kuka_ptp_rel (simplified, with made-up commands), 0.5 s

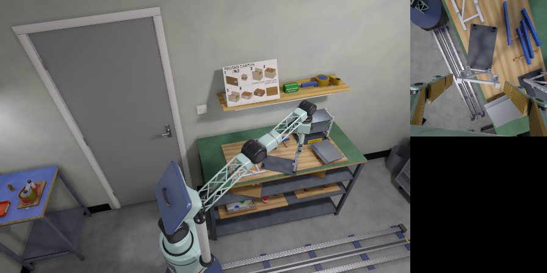R joints 8 -74 2 -1 -107 -126, -1041 149 274, -2 2 -100, -88 -47 0, 150. Torso joints 126. Base. Camera 322 739 1678, -46 -57 -68, -73 68 -8

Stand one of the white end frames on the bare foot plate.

PTP_REL {A1 0.21, A2 -1.40, A3 1.32, A4 0.63, A5 -0.61, A6 -0.02}
